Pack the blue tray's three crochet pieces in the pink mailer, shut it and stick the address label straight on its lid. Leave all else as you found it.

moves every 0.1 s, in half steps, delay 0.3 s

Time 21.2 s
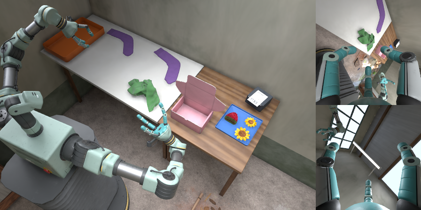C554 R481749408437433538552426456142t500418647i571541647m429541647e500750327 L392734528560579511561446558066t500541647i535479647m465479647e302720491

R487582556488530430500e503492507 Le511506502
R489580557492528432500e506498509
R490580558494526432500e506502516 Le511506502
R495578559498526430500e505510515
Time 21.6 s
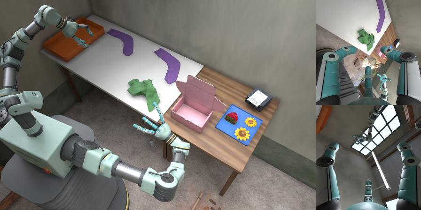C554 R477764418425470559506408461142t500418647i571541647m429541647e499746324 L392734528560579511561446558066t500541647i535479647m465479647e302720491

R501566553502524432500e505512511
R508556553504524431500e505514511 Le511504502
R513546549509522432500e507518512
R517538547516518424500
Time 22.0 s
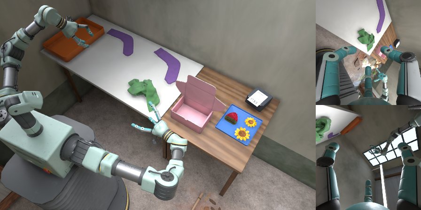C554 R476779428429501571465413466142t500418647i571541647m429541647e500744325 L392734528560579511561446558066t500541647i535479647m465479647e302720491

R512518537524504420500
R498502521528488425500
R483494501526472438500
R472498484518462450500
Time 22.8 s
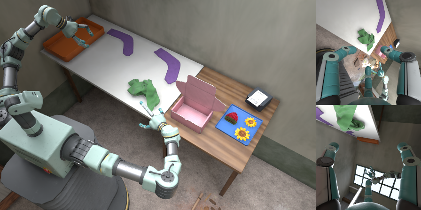C554 R478790440446533577416474452142t500418647i571541647m429541647e500748327 L392734528560579511561446558066t500541647i535479647m465479647e302720491

R495530468490462465500
R504532469487466465500
R511532472484470466500e507528533
R519528474483474465500e507524533
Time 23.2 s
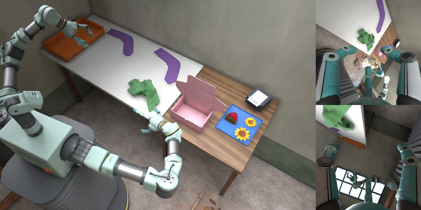C554 R474794435437544564426490434142t500418647i571541647m429541647e501754329 L392734528560579511561446558066t500541647i535479647m465479647e302720491

R526526479483476465500
R531522482481480466500
R534518484480484468500
R538512486480488468500
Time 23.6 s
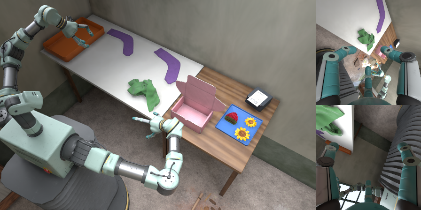C554 R476801430437563545441499420142t500418647i571541647m429541647e502757333 L392734528560579511561446558066t500541647i535479647m465479647e302720491

R541508489480490468500
R543504490479494470500
R542498491481496471500
R540494493483498472500
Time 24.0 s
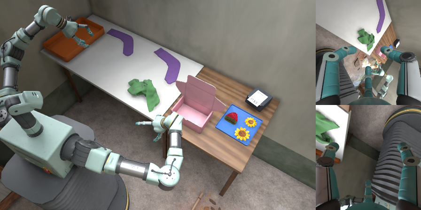C554 R482805427447579531449500414142t500418647i571541647m429541647e503760338 L392734528560579511561446558066t500541647i535479647m465479647e302720490

R539490495483500475500
R539486495483502475500
R538484496485504476500
R536480500487506477500
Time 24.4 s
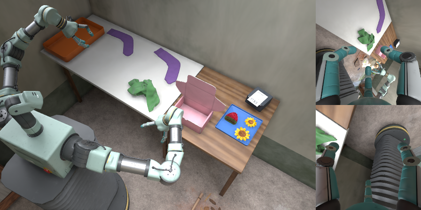C554 R490807425461590520452499412142t500418647i571541647m429541647e504760343 L392734528560579511561446558066t500541647i535479647m465479647e302720490

R533478500487506480500
R531476501487508480500
R527476499488508482500
R524476499490508482500e502502530
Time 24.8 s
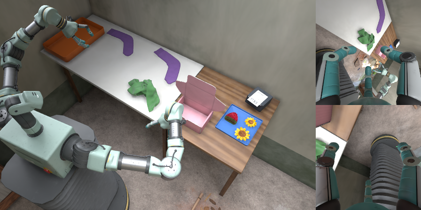C554 R498805424474596512450498413142t500418647i571541647m429541647e505759347 L392734528560579511561446558066t500541647i535479647m465479647e302720490

R523476501491508485500
R521476502493508486500
R518476502493508488500
R514478500495508489500
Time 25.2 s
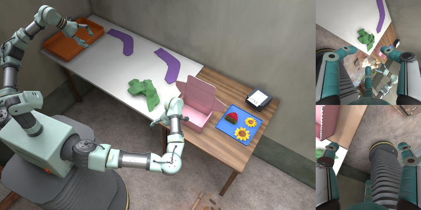C554 R504801424485599506446497416142t500418647i571541647m429541647e505757351 L392734528560579511561446558066t500541647i535479647m465479647e302720490

R512480500495508489500
R510480499497506491500
R509482501497506491500
R507484500
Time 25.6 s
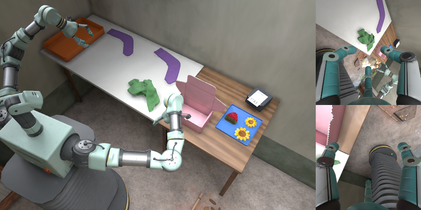C554 R508798425493600503442498419142t500418647i571541647m429541647e505755354 L392734528560579511561446558066t500541647i535479647m465479647e302720491

R504486501499504494500e500508519
R503488499
R500492500499502497500
R498494499
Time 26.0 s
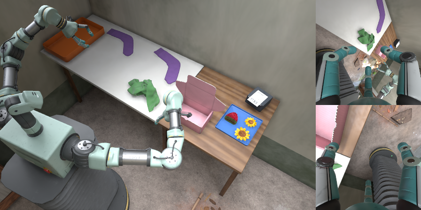C554 R510796425498600501439499421142t500418647i571541647m429541647e506754356 L392734528560579511561446558066t500541647i535479647m465479647e302720491

hold
hold
hold
hold
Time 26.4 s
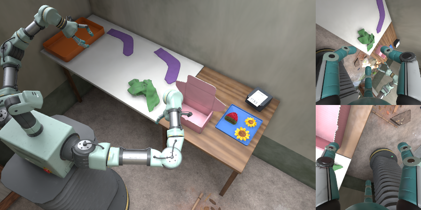C554 R511795425500600500438500422142t500418647i571541647m429541647e506754357 L392734528560579511561446558066t500541647i535479647m465479647e302719491

R495492497
hold
R494492498
R496494499
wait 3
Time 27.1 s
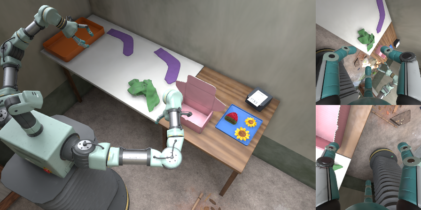C554 R511794424500600500438500422142t500418647i571541647m429541647e506754356 L392734528560579511561446558066t500541647i535479647m465479647e302719491

B503495500
B508487500
B513479499
B517471499
B521463499
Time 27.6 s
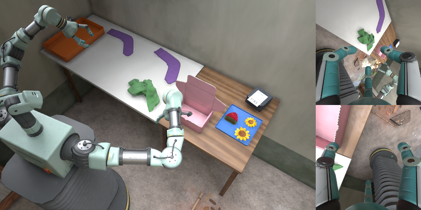C554 R511794425500600500438500422142t500418647i571541647m429541647e506754357 L393734528560579511561446558066t500541647i535479647m465479647e303719491

B525456499
B529451498
B532446498
B534442498
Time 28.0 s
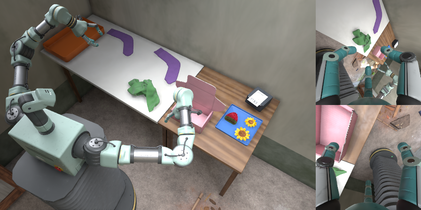C554 R527794426500600500437500422142t500418647i571541647m429541647e520754358 L408734530560579511561446558066t500541647i535479647m465479647e317719492

B536440498
B537439498
B536440498
B535441498
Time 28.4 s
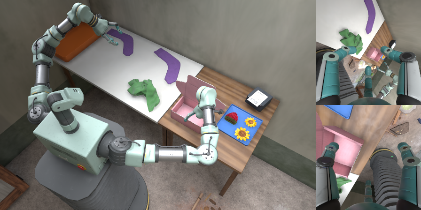C554 R555794428500600500437500422142t500418647i571541647m429541647e546754361 L437735533560579510562446558066t500541647i535479647m465479647e345719495

B533444498
B531448498
B528452498
B525458499
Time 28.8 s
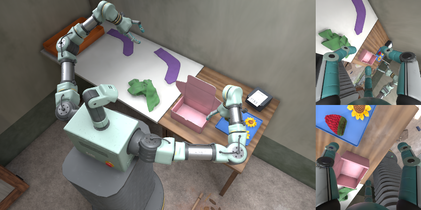C554 R585794429500600500436500423142t500418647i571541647m429541647e575754362 L468734535560579510562446557066t500541647i535479647m465479647e374719498

B521465499
B517473499
B512481499
B506489500
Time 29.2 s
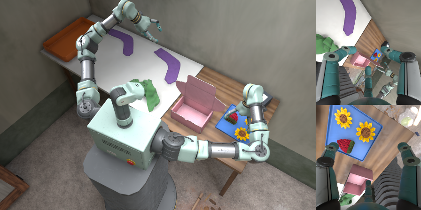C554 R608795431499600500436500423142t500418647i571541647m429541647e599754363 L492734537560580510562446557066t500541647i535479647m465479647e398719501

hold
hold
hold
hold
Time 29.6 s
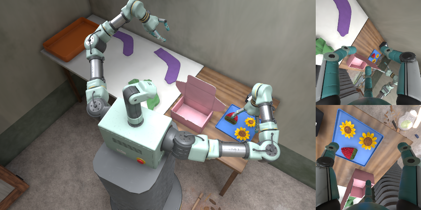C554 R617795432500600500436500423142t500418647i571541647m429541647e609754364 L500735538560580509563446557066t500541647i535479647m465479647e408720502

hold
hold
hold
hold
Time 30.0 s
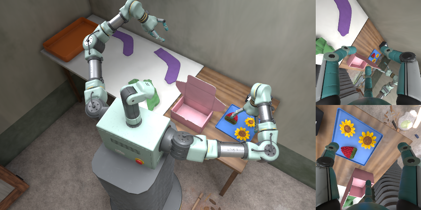C554 R616794432500600500436500423142t500418647i571541647m429541647e609754364 L499734538560579509562446557066t500541647i535479647m465479647e408719502

hold
hold
hold
R498508499t500503500i497498500m503498500
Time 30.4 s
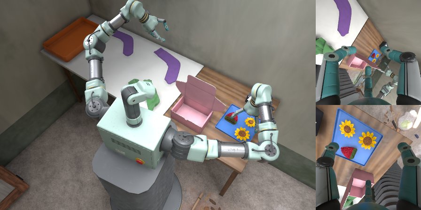C554 R616794431500600500436500423142t500418647i571541647m429541647e609754364 L499734538560579509562446557066t500541647i535479647m465479647e408719502

R498518496t500512500i490494500m510494500
R498526496t500512500i490494500m510494500e499510502
R498530496t500510499i491495499m509495499
R499530497t500506500i491495500m509495500
R498532496t500505500i490494500m510494500
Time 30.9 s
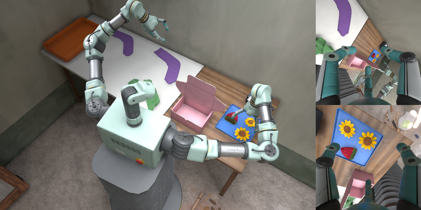C554 R616796432500600500436500423138t500423647i566538647m434538647e609755363 L499734538560579509562446557066t500541647i535479647m465479647e408719502

R498532496t500505500i490494500m510494500
R498532496t500506500i490494500m510494500
R498532496t500508500i490494500m510494500
R500532496t500508500i496498500m504498500
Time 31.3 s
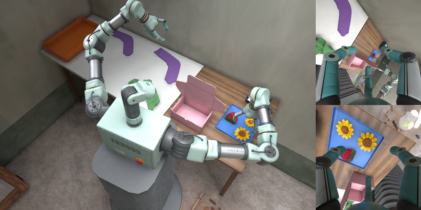C554 R616802431500600500436500423111t500434647i554531647m446531647e609756362 L499734538560579509562446557066t500541647i535479647m465479647e408719502

R500532496t500509500i496498500m504498500
R500532496t500509500i497498500m503498500
R499532497t500508500
R499532497i488493498m512493498
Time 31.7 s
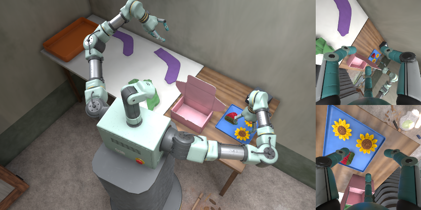C554 R616808431500600500436500423088t500443647i543525647m457525647e609758361 L499734538560579509562446557066t500541647i535479647m465479647e408719502

R498532496i499499500m501500500
R498532496t500501500i501501500m499501500
R498532496
R499532497
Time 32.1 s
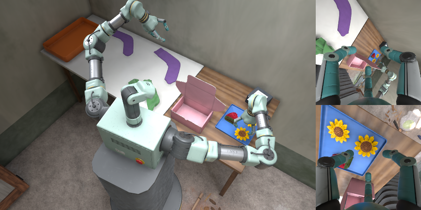C554 R617814430500600500436500423074t500453647i538522646m462522647e608761360 L499734538560579509562446557066t500541647i535479647m465479647e408719502

R499532497
R499532497
R498534496
R497536498
